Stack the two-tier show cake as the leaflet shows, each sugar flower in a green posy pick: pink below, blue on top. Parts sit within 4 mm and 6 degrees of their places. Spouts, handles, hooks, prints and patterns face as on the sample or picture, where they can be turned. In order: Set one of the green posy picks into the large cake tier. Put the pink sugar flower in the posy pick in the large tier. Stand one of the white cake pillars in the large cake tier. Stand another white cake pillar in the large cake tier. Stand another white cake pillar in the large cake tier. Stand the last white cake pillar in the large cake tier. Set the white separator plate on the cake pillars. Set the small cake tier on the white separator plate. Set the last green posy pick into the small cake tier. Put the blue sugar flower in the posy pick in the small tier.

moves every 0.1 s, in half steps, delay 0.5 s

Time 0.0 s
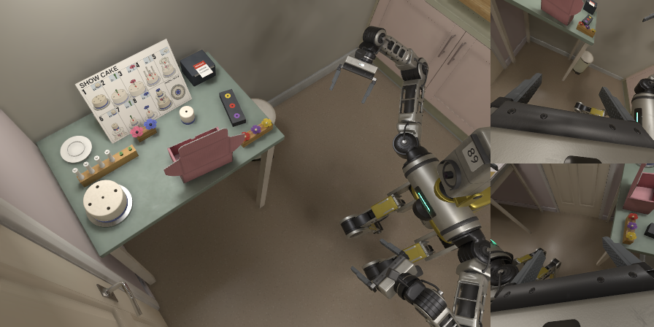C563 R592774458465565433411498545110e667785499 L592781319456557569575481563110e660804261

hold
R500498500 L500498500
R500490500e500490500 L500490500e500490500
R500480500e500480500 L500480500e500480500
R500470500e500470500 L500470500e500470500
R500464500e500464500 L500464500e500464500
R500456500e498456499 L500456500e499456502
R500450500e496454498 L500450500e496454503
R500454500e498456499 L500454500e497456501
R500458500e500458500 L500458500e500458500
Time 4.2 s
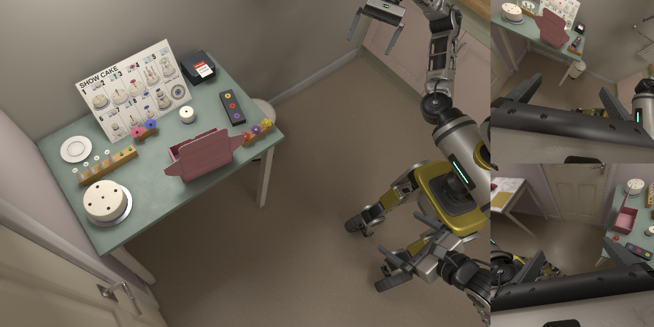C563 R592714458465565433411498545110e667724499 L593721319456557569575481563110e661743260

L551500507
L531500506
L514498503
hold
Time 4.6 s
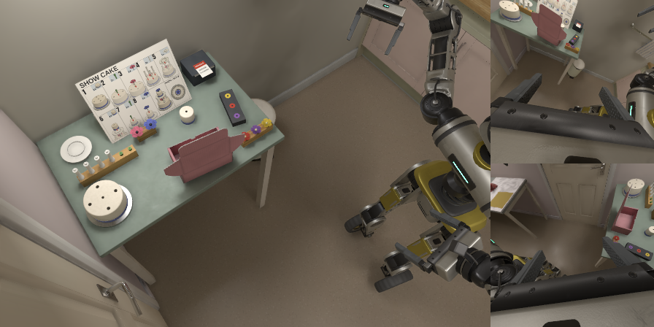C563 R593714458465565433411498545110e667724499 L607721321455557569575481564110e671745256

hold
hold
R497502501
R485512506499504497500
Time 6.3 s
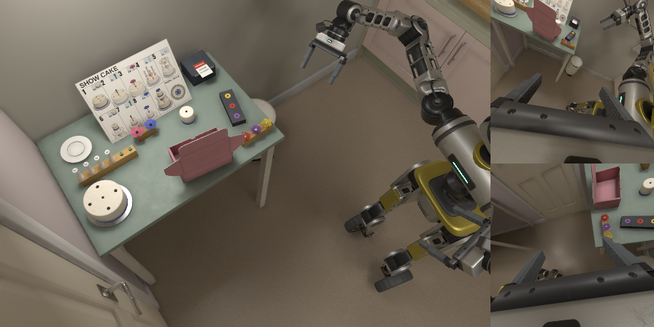C563 R555759460461577449438519576110e640744503 L617721322456557569575481563110e676745254

R469548424509498512500e449512472
R481534439508496511500e463508476
R488520459505498507500 L500500500
R495510479
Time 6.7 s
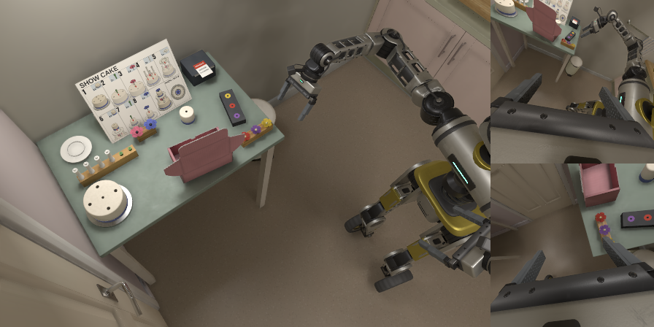C563 R538785443459583462446511583110e622752496 L617721322456557569575481563110e676745254

hold
hold
hold
B503500498
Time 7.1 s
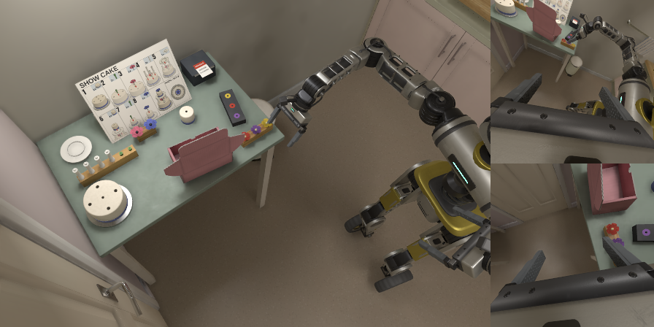C563 R532795427453582467444501583110e613755491 L617721322456557569575481563110e676745254

B510500492
R499502502500498500500 B521500483
B533499474
R496502503500500500500 B544499467
B552498460
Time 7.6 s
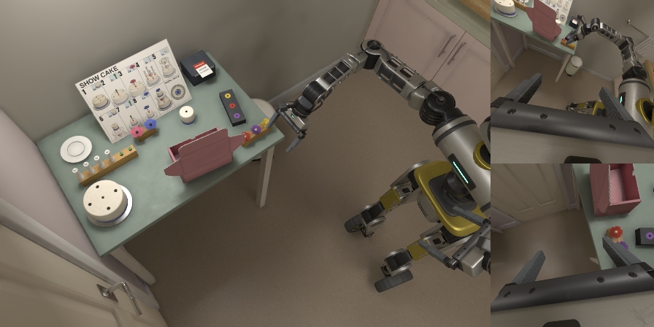C563 R532795426453582468444500583110e612755490 L617721322456557569575481563110e675746254

B558498455
B563497451
B565497449
B566497449
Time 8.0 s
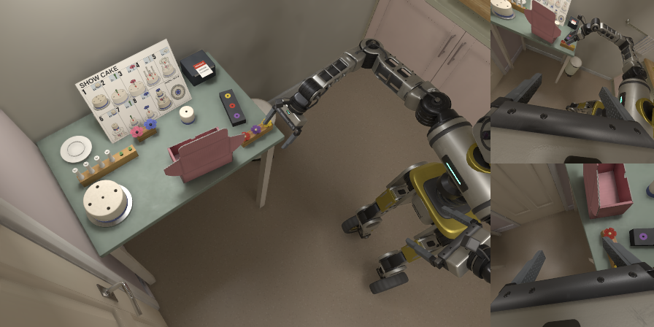C563 R525795432451582470448500586110e608755492 L604721323460557572579481559110e654746251

L501500503 B564497450
B560497453
B554497457
R502500501 B546498463
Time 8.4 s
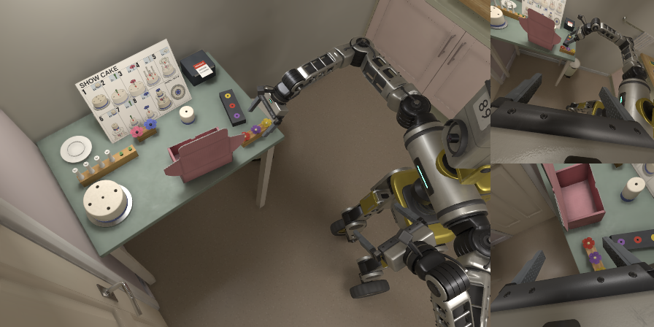C563 R508795447447582478461500592110e599755494 L571721328470557577586481547110e609746250

B537499471
B527500479
R501498498 L504498497 B516500487
R502498496 B507500496
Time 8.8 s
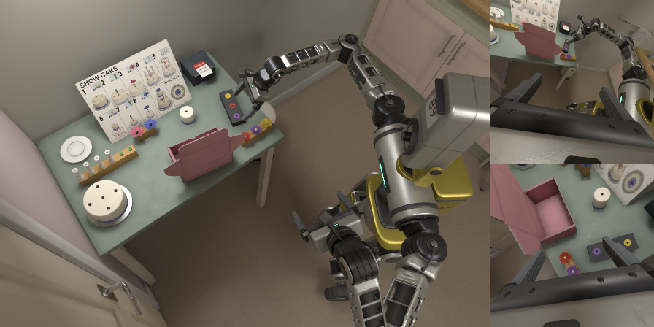C563 R493795465444582485475500597110e591755499 L538721338482557580592481534110e566746256

B508500502
R501498498 B517500506
B530500509
B541500513
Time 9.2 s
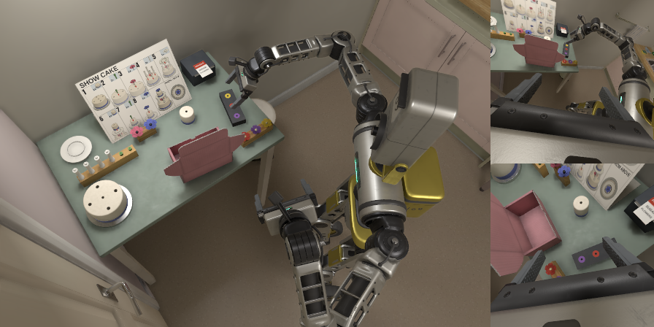C563 R486796476444582490483500599110e587755501 L520721346489557581595481526110e545746260

B550501516
B556501518
B561501519
B565501520
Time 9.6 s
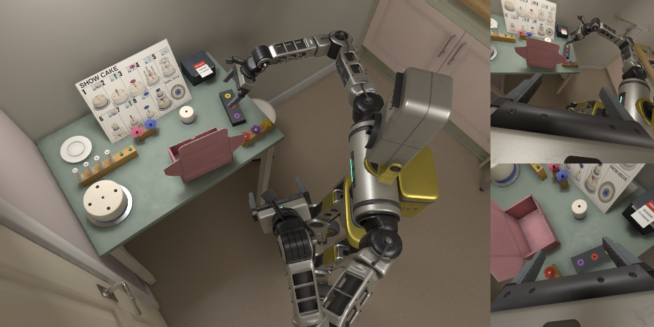C563 R481795475443582490482500598110e578755501 L516720345488557581594482527110e540745260

B567502521
B566502521
B562501520
B557501518
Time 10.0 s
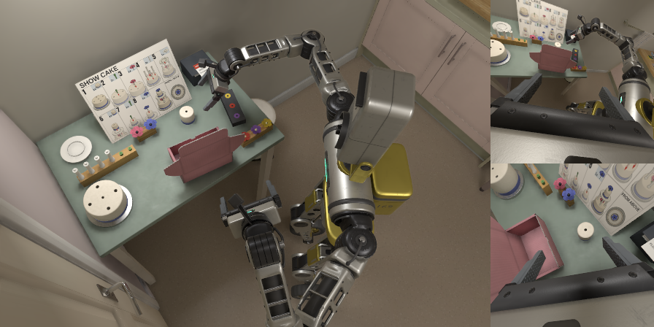C563 R453795470444582487477500597110e548755501 L495721342484557580593481532110e522746258

B551501516
B543500514
B533500511
B523500507
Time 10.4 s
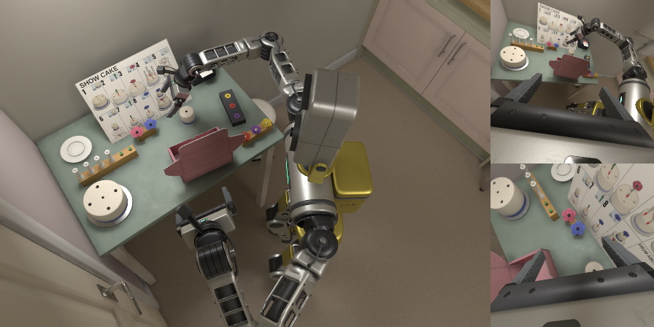C563 R418796461445582483471500596110e511755498 L468721336479557579591481538110e501746254

B511500504
hold
hold
hold
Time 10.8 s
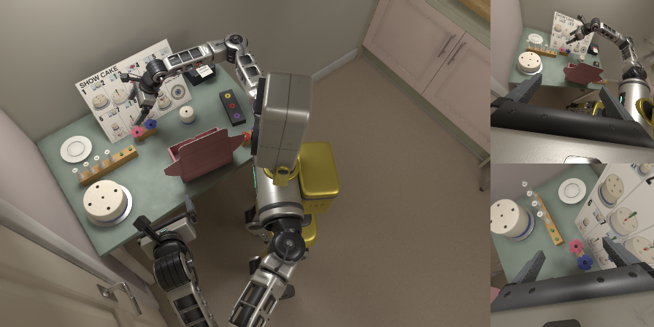C563 R393796453446582481467500594110e486755494 L448721331475557578589481542110e487746250

hold
hold
hold
R499500497500500500460
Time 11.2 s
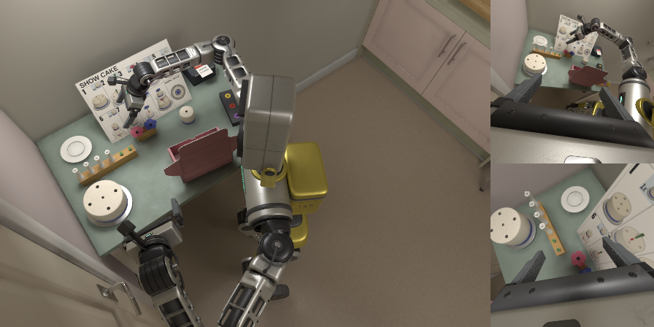C563 R388795451446582480466500594110e483755494 L445721329475557578588481543110e485746250

R494508485500504500460
R489518469500510500460
R487534452500518500460
R488550443500522500468
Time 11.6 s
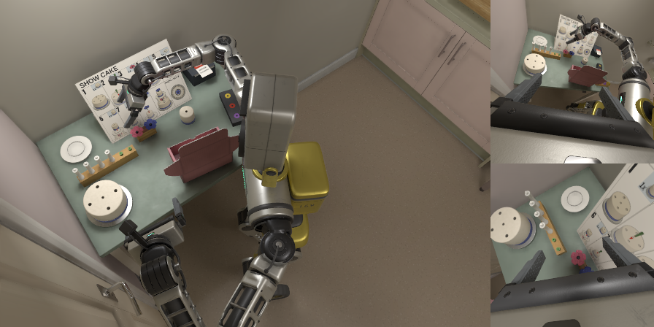C563 R388795452446582480466500594110e483755494 L445721330475557578588481543110e485746250

R495566447500524500500
R503576456500526500500
R508574468500522500500
R508564477500516500500
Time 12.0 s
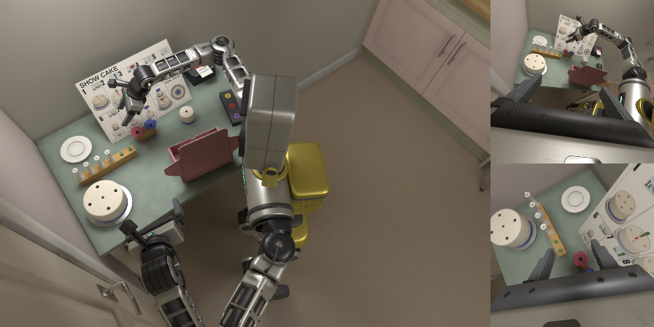C563 R387798447445582483471500596043e478757492 L445721330475557578588481543110e485746250

R505546487
R503530495
R501514498
hold
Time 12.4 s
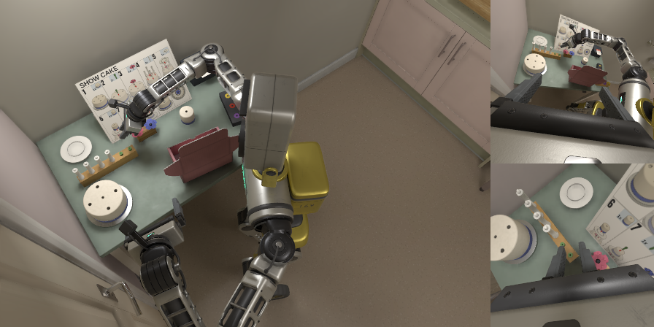C563 R386813436443582493489500599026e471763487 L445721329475557578588481543110e485746250

R499500502
hold
hold
hold
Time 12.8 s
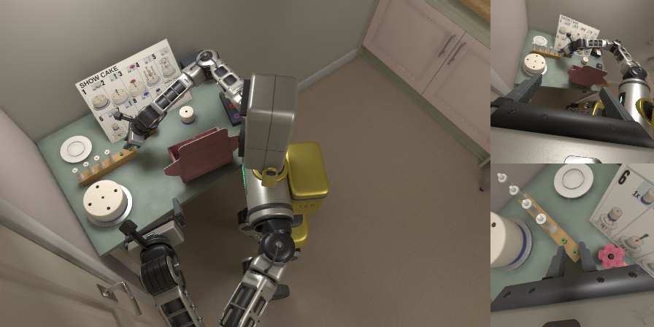C563 R387822434443582496494500600026e470766486 L445721330475557578588481543110e485746250

hold
R502512501
R502524501
R503530499
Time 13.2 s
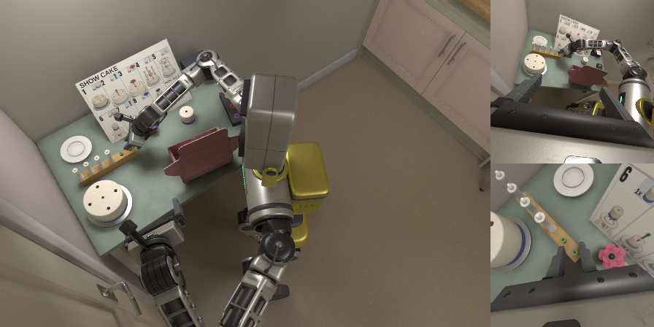C563 R387822434443582496493500600026e470766486 L445721330475557578588481543110e485746250

R503528499
R502522501
R500516500
hold
hold
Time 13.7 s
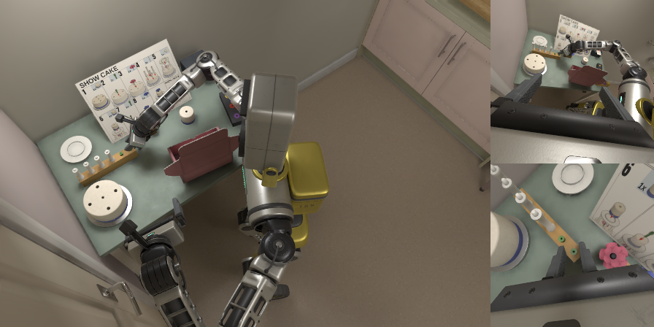C563 R387826434443582496494500600026e470767485 L445721330475557578588481543110e485746250

R500500500
R500500500500502500496
hold
R500500500500500500496
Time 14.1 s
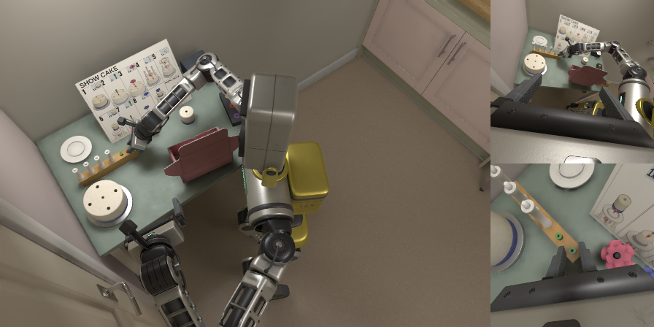C563 R387830434443582496494500600026e470768485 L445721330475557578588481543110e485746250

hold
R500500500500500500496
hold
R500500500500500500496
hold
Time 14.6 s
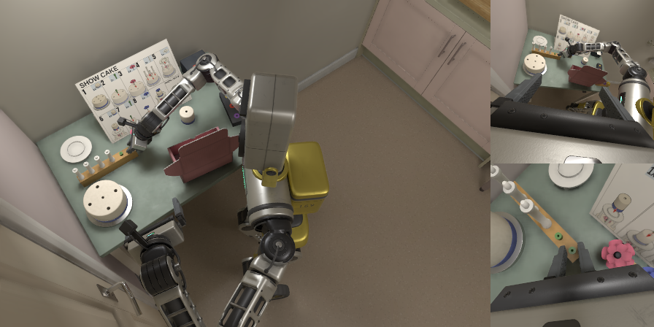C563 R387830434443582497494500600020e470769485 L445721329475557578588481543110e485746250

R500500500500500500497
hold
hold
hold
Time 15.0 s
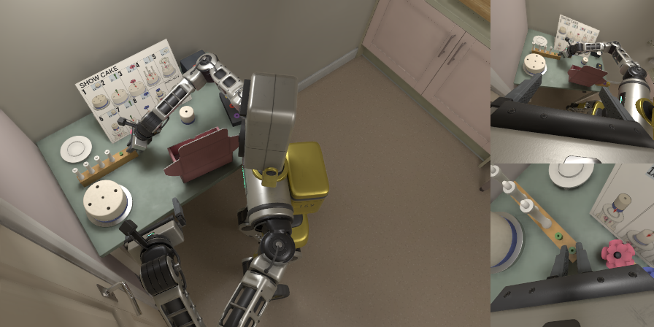C563 R387830434443582497494500600012e470769485 L445721330475557578588481543110e485746250

R500482500e500484504
R500464500e500482504
R500454500e502482505
R500452496500498500500
R497454480500494500500
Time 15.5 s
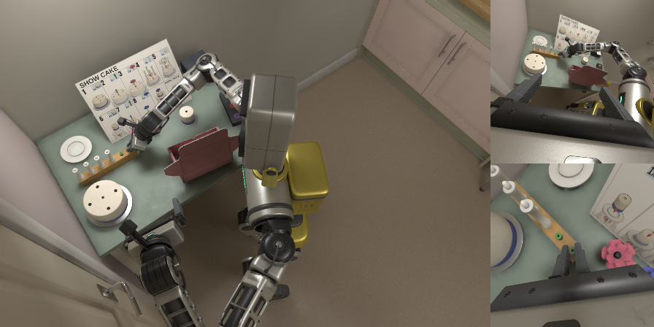C563 R387830434443582497494500600012e470769485 L445721330475557578588481543110e485746250

R494460460500486500500
R489462433500478500500
R486462413500472500500
R487464402500468500500
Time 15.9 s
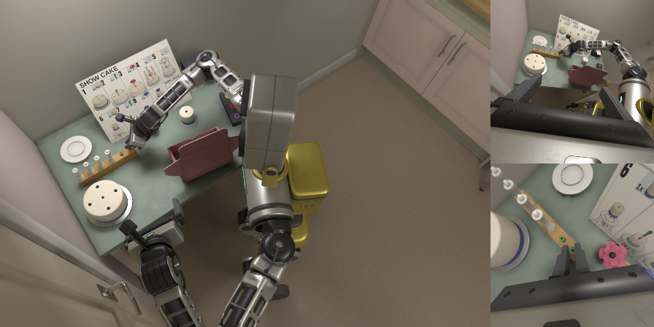C563 R387821434443582496494500600012e470765486 L445721330475557578588481543110e485745250

R485464401500466500500
R482470404500470500500
R476478405500476500500e447492442
R470488404500486500500
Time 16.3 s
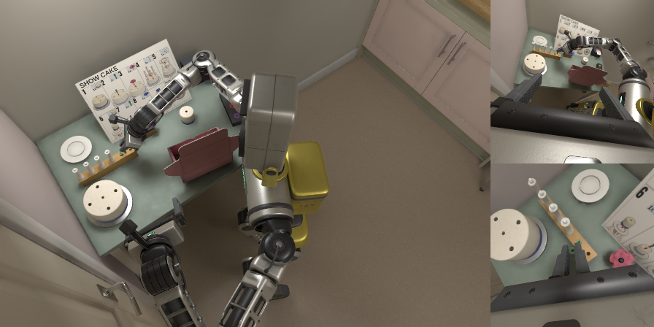C563 R385812421444582488479500598012e464764482 L445721330475557578588481543110e485745250

R464496408
R466508420
R470514434
R480518457
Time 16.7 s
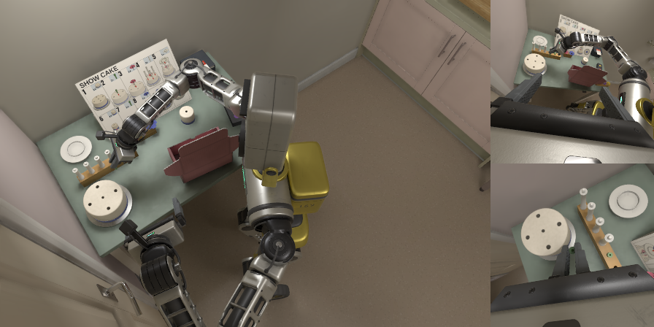C563 R381806400448582476458500591012e453763471 L445721330474557578588481543110e485746250

R489518478
R495512493
hold
hold
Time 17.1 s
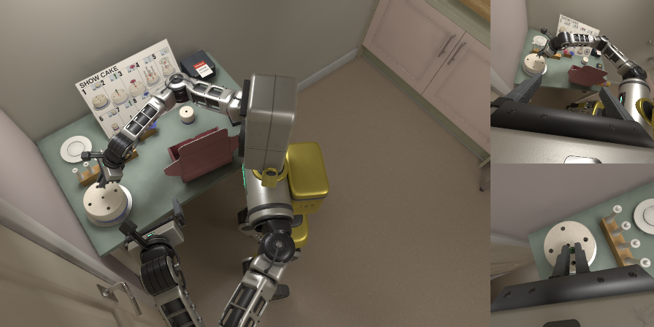C563 R374807382449582475456500590012e443764455 L445721329474557578588481543110e485746250

hold
hold
hold
hold
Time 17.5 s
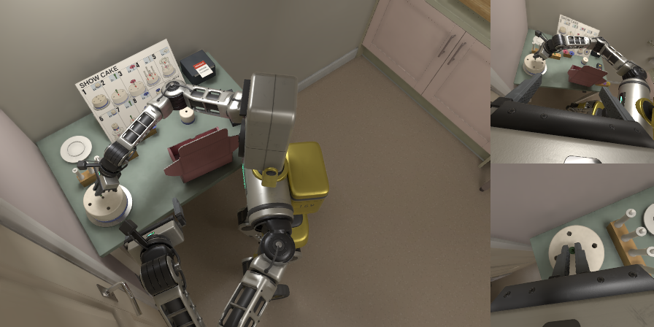C563 R372809379449582475456500590012e442765452 L445721330475557578588481543110e485746250

R502508501
R502518501
R500520500
R500518500
R500522500
R500530500
R500536500
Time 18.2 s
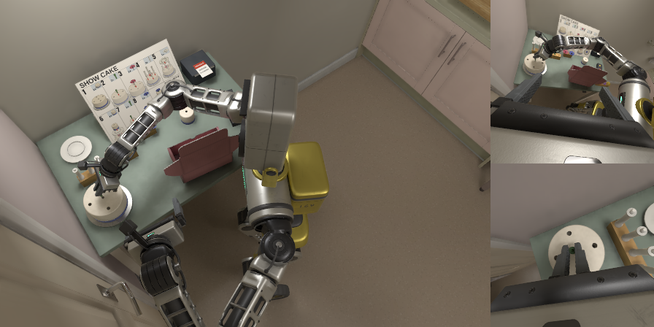C563 R373811379449582475456500590012e442766452 L445721329475557578588481543110e485746250

R500540500
R502534501
R502524501
R502514501
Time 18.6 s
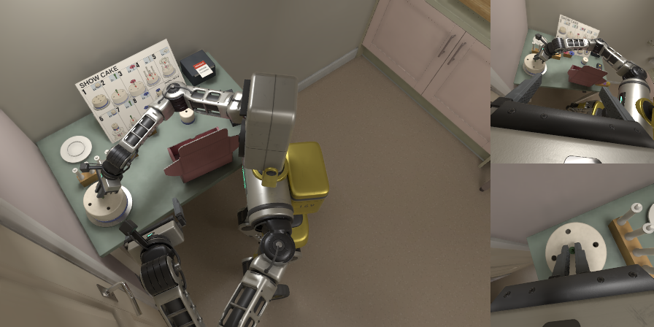C563 R373815379448582475456500590012e443768451 L445721330474557578588481543110e485746250

R502514501
hold
hold
R502508501
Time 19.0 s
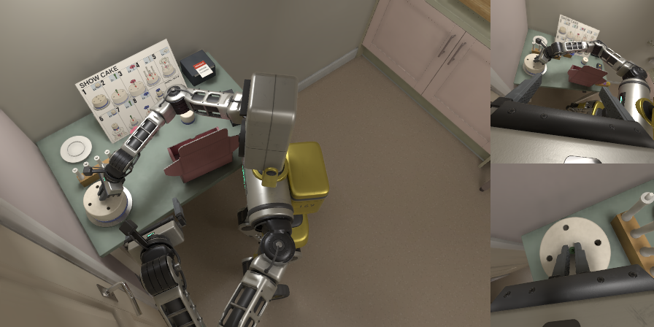C563 R373821379448582475456500590012e443771451 L445721330474557578588481543110e485746250

R500500500501500498515
hold
R500498500
hold
R500496500
R502482501
R503466506500502500535
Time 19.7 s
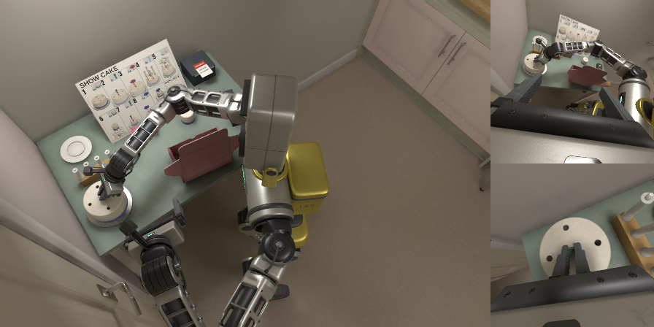C563 R373821379448582475456499590027e443771451 L445721329475557578588481543110e485746250

R508466527500508500500
R517478552500518500500
R525490580500528500500e527486560
R532496597498532499500
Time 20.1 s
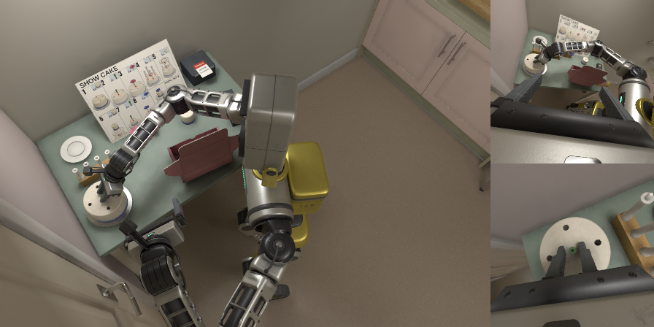C563 R373820379448582475456500590027e443770451 L445721329475557578588481543110e485746250

R533498607500534500500
R532500608500534500500
R530504608501528498500
R529504607501522498500
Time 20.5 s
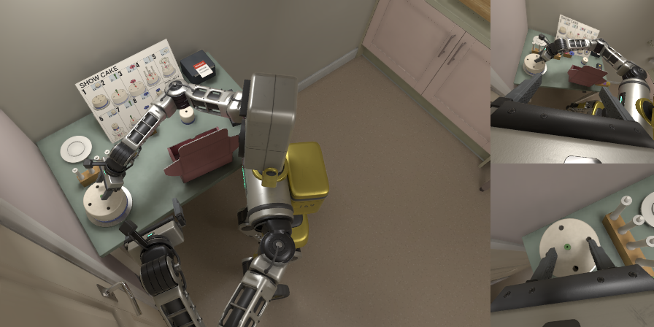C563 R376814387446582480465500594062e446767460 L445721329475557578588481543110e485746250

R527506606
R522508605
R521510605500500500500
R520512602
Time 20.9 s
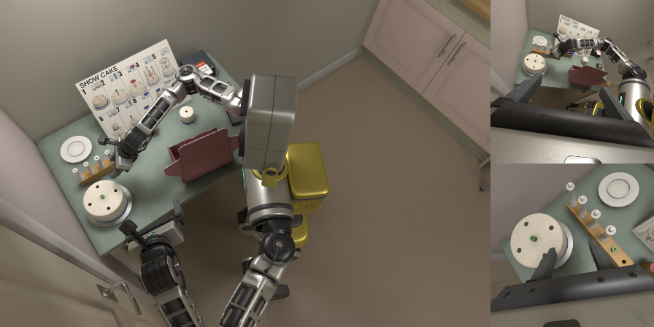C563 R383813410443582493489500599062e457766474 L445721329475557578588481543110e485746250

R516514593
R513518577
R509522550
R505522525
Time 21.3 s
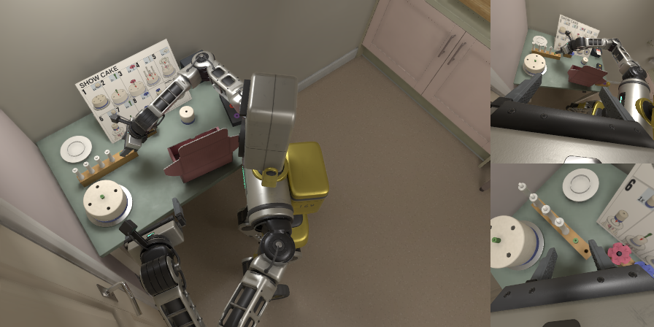C563 R388815433443582498496500600062e472763487 L445721330475557578588481543110e485746250

R501514507
hold
R500500500
hold
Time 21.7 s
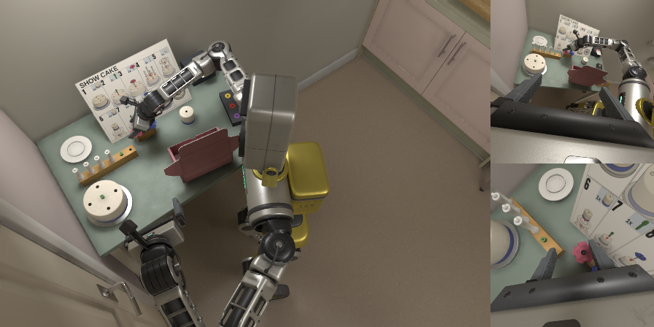C563 R392818451442582498496500600062e482760493 L445721330475557578588481543110e485746250

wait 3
R498514499
R498528499
R498534499e491506495
R501532498e493504496
R500524500e495504497
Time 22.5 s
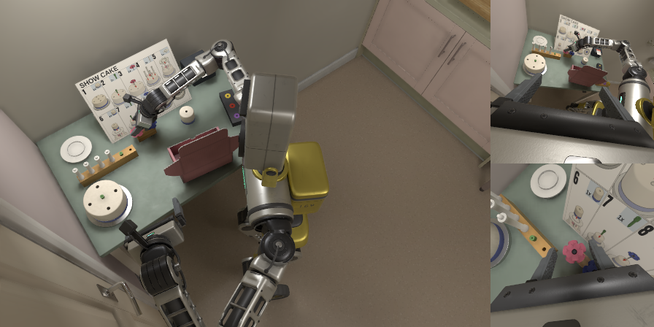C563 R392821453443582498496500600062e483761493 L445721330475557578588481543110e485746250

R502518501
R500508500
hold
hold
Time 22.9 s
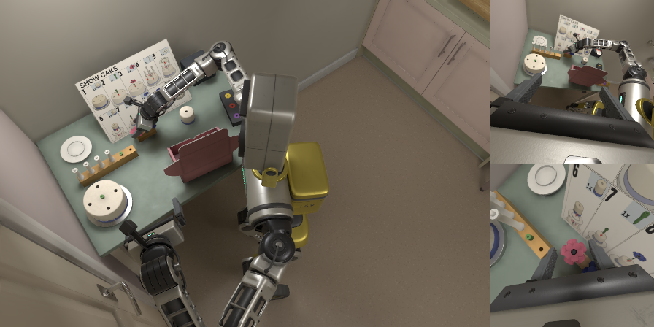C563 R392826453443582498496500600062e481762493 L445721330475557578588481543110e485745250

R500500500500500500497
R500500500500500500496
hold
R500500500500500500497
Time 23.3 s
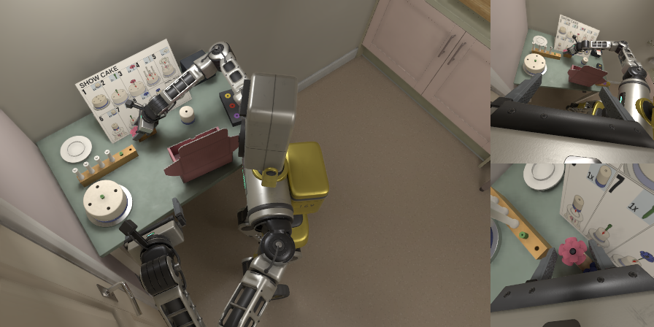C563 R392829453443582498496500600062e481762492 L445721329475557578588481543110e485746250

hold
R500500500500500500497
hold
R500500500500500500497
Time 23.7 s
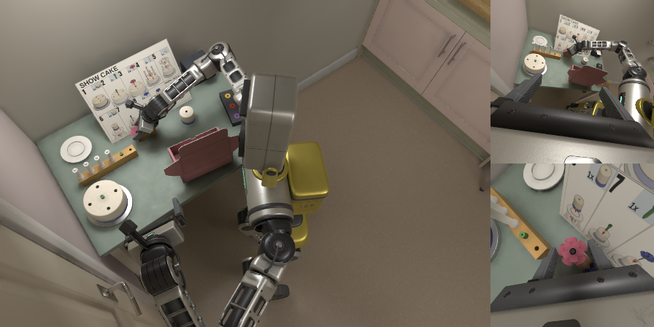C563 R392829453442582498496500600058e481762492 L445721330475557578588481543110e485746250

hold
hold
hold
hold
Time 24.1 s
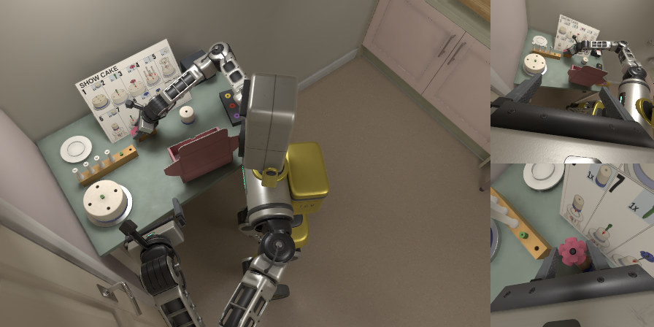C563 R392829453442582498496500600052e481762492 L445721330475557578588481543110e485746250

R500482500
R500462500
R498450495
R496448486500498500500
R490454460500488500500
R482462436500480500500
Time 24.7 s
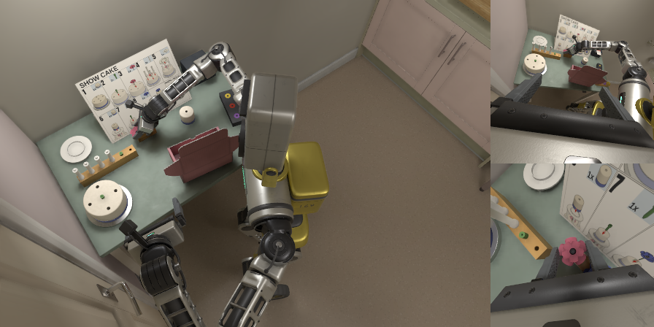C563 R392829453443582498496500600049e481762492 L445721330475557578588481543110e485746250

R478468422500478500500
R478470420500478500500
R479470418500476500500
R479472418500476500500e451496469
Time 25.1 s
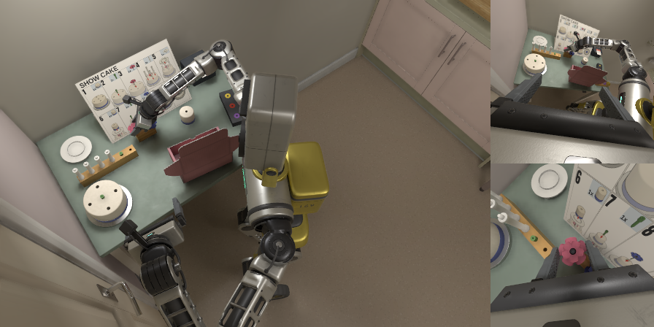C563 R391818451442582497494500600049e480760493 L445721330475557578588481543110e485746250

R480474416500476500500
R478478415500476500500
R479484413500476500500
R478486415498476499500
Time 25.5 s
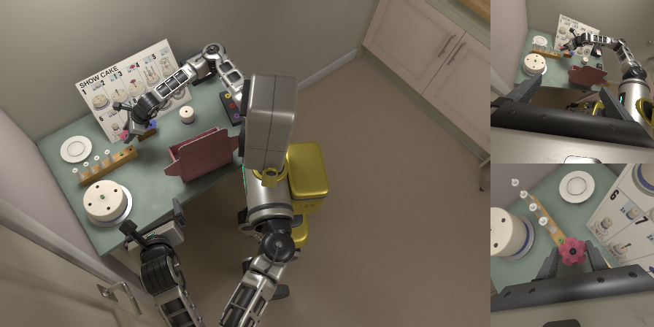C563 R387811434444582487478500597049e471762487 L445721330475557578588481543110e485746250

R478490415498476499500
R479494413499476502500
R479498413499476502500
R480500414500476500500
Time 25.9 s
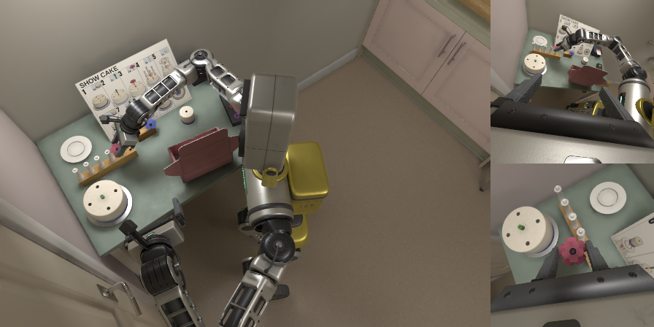C563 R382806416447582477460500592049e460762479 L445721330474557578588481543110e485746250

R482504420500476500500
R484508430500478500500
R487512452500486500500
R492516473
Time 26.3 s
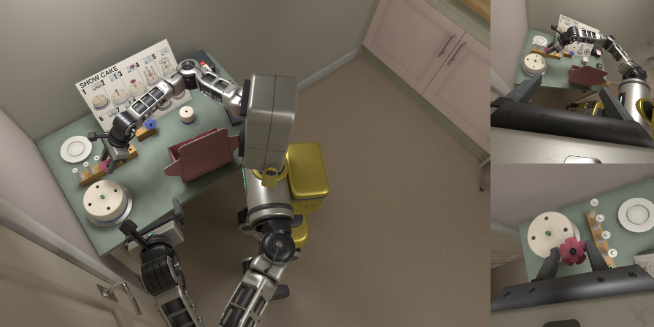C563 R377805397453582468444500583049e450763467 L445721330474557578588481543110e485746250

R497512489
hold
R500500500
hold
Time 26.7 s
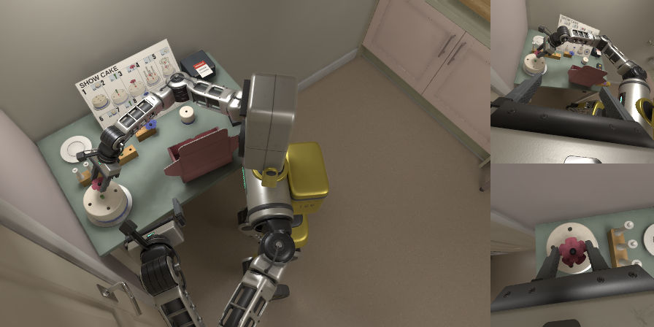C563 R373806381459582460431500572049e444764455 L445721329474557578588481543110e485746250

hold
hold
hold
R500508500
R500516500
